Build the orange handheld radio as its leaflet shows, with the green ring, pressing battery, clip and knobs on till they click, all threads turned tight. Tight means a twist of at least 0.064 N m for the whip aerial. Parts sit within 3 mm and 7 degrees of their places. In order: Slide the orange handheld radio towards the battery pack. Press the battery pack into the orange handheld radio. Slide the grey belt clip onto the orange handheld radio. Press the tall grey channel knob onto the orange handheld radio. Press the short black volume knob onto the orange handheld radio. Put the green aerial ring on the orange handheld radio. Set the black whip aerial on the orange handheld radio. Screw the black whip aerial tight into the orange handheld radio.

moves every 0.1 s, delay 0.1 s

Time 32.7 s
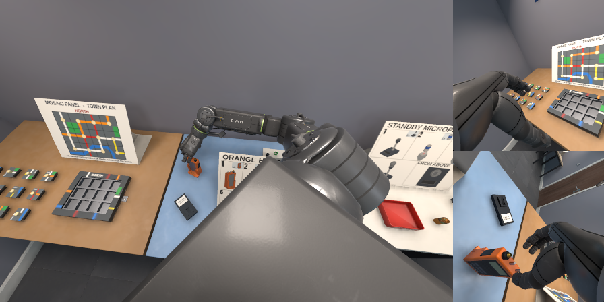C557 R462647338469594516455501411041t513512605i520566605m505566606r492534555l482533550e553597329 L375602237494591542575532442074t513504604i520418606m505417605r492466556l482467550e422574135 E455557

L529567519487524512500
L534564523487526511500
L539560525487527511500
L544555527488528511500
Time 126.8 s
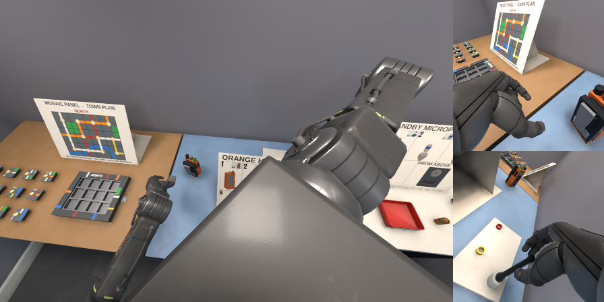C557 R590655357486599503404486524028t513519605i520560605m505560605r492533555l482533550e588555325 L441649311525584549590498457026t513487604i513434605m505464562r492466555l482467550e425618208 E455557

hold
Rt500503500i500497500m500498500
Rt500505500i500494500m500495500
Rt500505500
Rt500505500i500494500m500495500
Rt500504500i500494500m500495500
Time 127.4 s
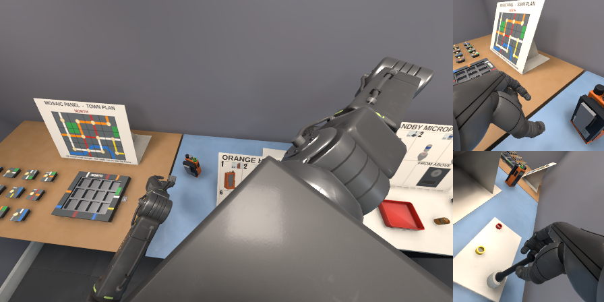C557 R590655358487599504404486524018t513524605i520555606m505555605r492533555l482533550e588555325 L441649311525584549590498457026t513487604i513434605m505464562r492466555l482467550e425618208 E455557

Rt500504500i500494500m500495500
Rt500505500i500494500m500495500
Rt500505500i500494500m500495500
Rt500505500i500494500m500495500
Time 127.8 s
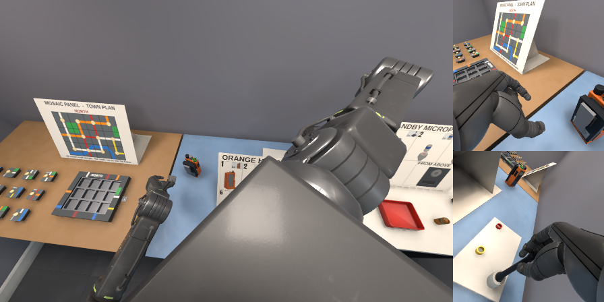C557 R590655358487599504404486524006t513529605i520547606m505549605r492533555l482533550e588555325 L441649311525584549590498457026t513487604i513434605m505464562r492466555l482467550e425618208 E455557

Ri500495499m500495500
Rt500504499i499497499m500499499
Rt501509497i499497498m500497498r500501499l500500499
Rt501514495i498496498m500495497r500500497l500500498
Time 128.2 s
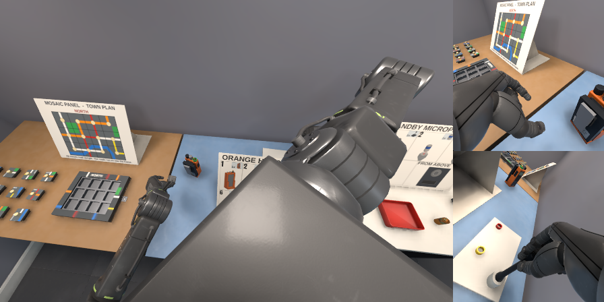C557 R590655358487599504404486524002t513531605i520544606m505547606r492533555l482533550e588555325 L441649311525584549590498457026t513487604i513434605m505464562r492466555l482467550e425618208 E455557

Ri499495498m500494497l501500498
Ri498493498m500493497l501500498
Rr500500498l501500498
Rr500500498l500500498
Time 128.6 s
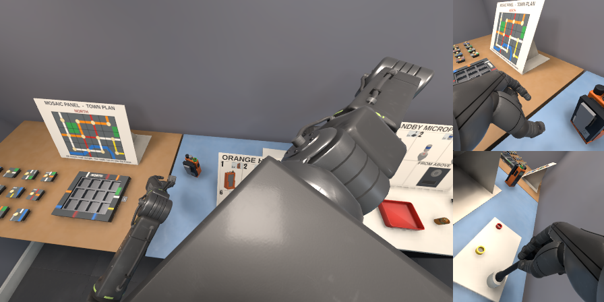C557 R590655358487599503404486524000t513532604i520544606m506547606r492533552l483533548e588555325 L441649311525584549590498457026t513487604i513434605m505464562r492466555l482467550e425618208 E455557

Rr500500498l500500498
hold
Rr499500498l500500498
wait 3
Rm499493496r500501499l500501499
R500498499
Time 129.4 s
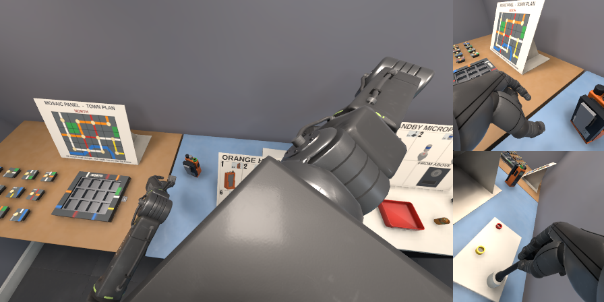C557 R590655358487599504404486524000t513532605i520543606m506547606r492533549l482533544e588555325 L441649311525584549590498457026t513487604i513434605m505464562r492466555l482467550e425618208 E455557

R500492499
R500486499
R500482498
R499480498i499495498r500501499l500501500
